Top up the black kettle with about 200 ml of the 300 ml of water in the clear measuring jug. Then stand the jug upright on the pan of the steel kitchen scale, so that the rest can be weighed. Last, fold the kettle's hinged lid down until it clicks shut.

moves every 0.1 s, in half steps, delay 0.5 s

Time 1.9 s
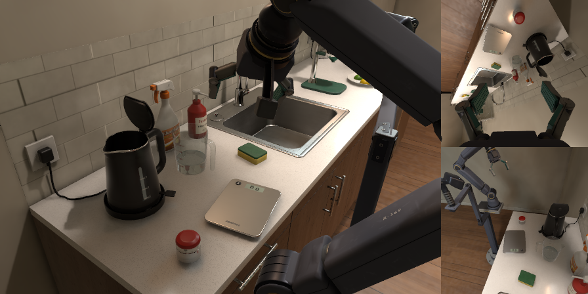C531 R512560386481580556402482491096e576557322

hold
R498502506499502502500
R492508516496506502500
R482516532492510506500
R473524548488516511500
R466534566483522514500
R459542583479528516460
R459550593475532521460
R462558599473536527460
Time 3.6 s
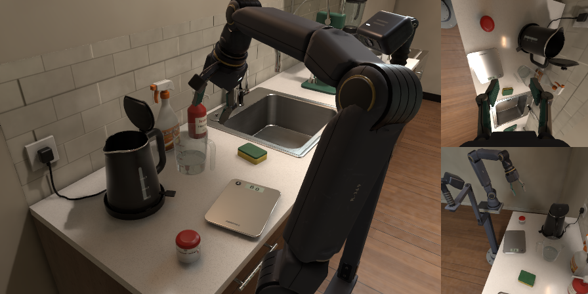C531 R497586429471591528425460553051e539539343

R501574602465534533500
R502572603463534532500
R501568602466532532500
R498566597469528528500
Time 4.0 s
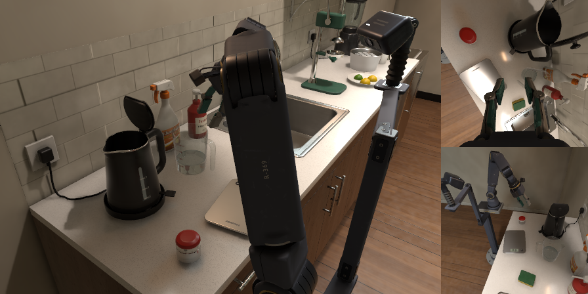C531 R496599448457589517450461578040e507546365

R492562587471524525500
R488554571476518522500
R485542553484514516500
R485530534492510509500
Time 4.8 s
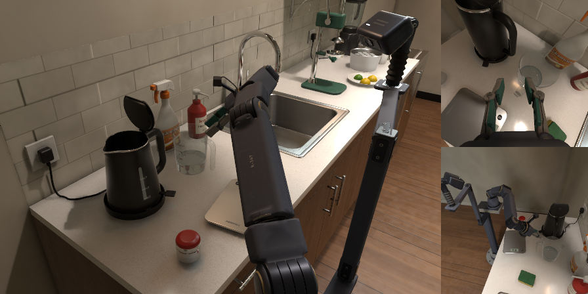C531 R495627486428569502496493600040e520586413

hold
R493506499
R483514499
R472524500
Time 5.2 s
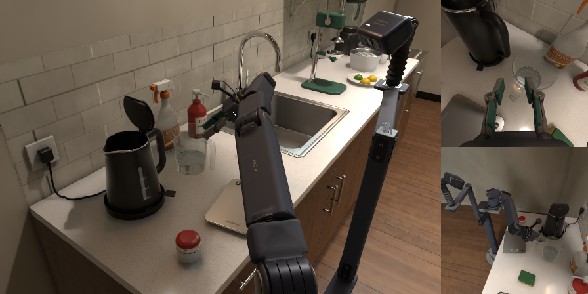C531 R493630489426568502498495600040e521590414

R464534499
R460538498
R460536498500502500500e466510497
R467532499
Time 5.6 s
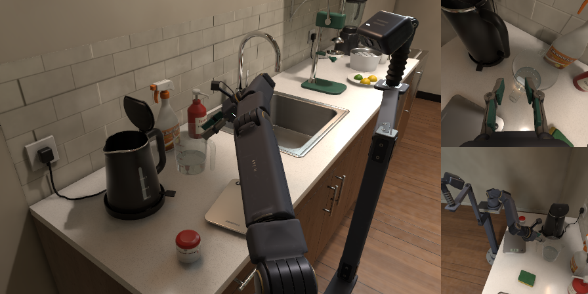C531 R492631489426568502498495600040e520589414

R473526498
R482516500
R489510501
hold
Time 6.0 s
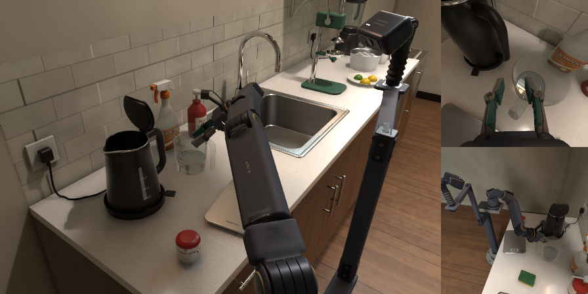C531 R483639489426568502499495600040e513591414

hold
R500500500500500500460
hold
hold
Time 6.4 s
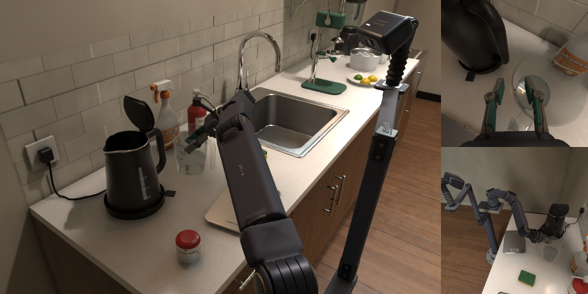C531 R479643489426568502499495600040e511593414

hold
hold
hold
hold
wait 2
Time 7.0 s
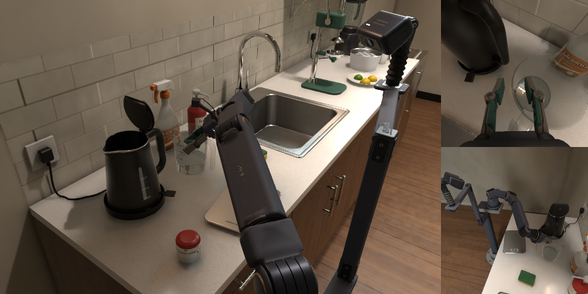C531 R478643489426568502499495600034e511593414

hold
R500498500
R500490500
R500478500
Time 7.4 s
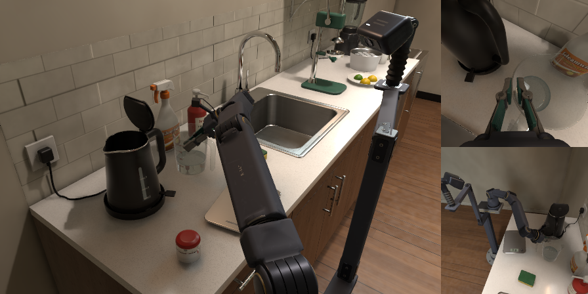C531 R478643489426568502499495600007e511593414

R500458500
R502448501
R502452501
R502468501
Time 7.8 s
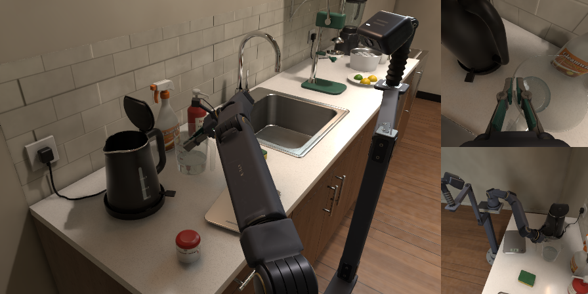C531 R478643488426568502499496600007e511593414

R502484501
hold
R499496502
R499496502503500500500
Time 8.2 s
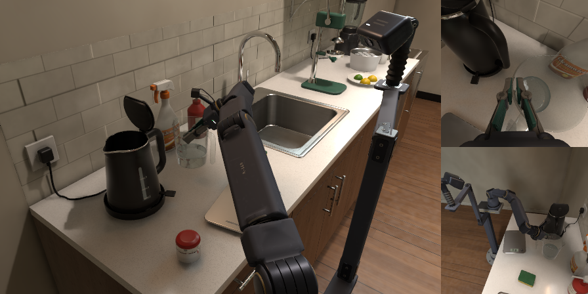C531 R479634488427568502499496600007e512590413

R500498500
R501494496503502500500
R501490493503508500500
R500486484502514501500
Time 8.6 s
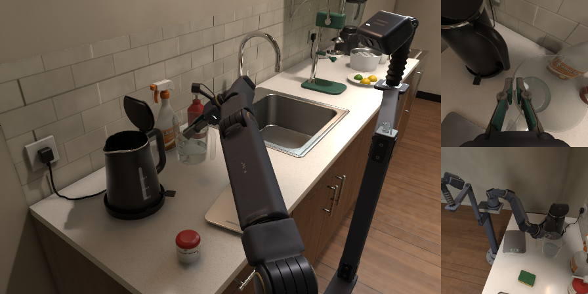C531 R479632489426568502499496600007e513590413

R499480479502518501500
R500472472501526498500
R499468463501532498500e460428433
R498466459500534500500
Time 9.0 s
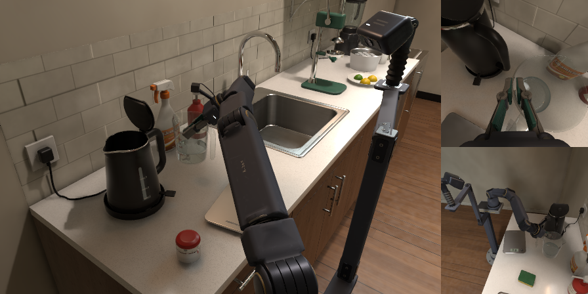C531 R479631488427568505502495600007e511586411

R498464459500534500500
R498464459500534500500
R498464459500534500500
R496466458500534500500
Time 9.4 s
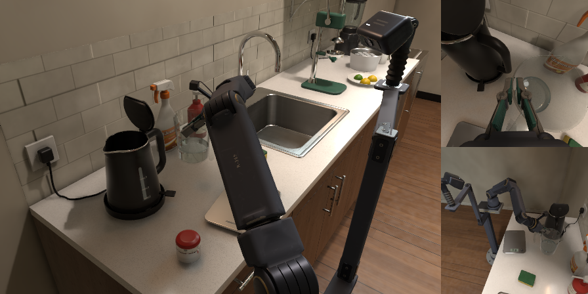C531 R478626481429567520522494597007e502571399

R495466456503534500500
R492466457503534500500
R490468458500534500500
R488470459500534500500e511472424
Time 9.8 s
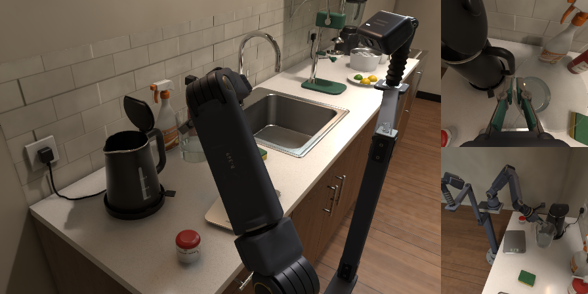C531 R477618472437568538547495588007e498557381

R483470458502534501500
R479470456502534501500
R476472457502534501500
R469472456500534500500e440520422
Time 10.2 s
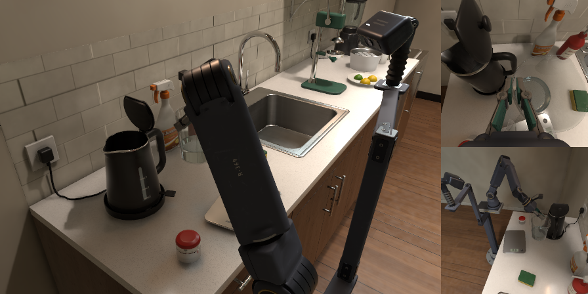C531 R476612463450568554570494571007e500547362

R466470453499534502500e409544419
R460466451497532503500e403558422
R451468449493532502500e413566436
R444472448489530504500e426564454
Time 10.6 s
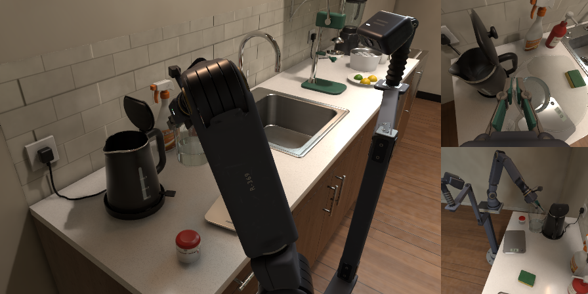C531 R472606453466568565587495550007e499544345

R440474450486526507500e445554472
R433476455481522510500e460538495
R425476461477520512500
R418480473476518514500
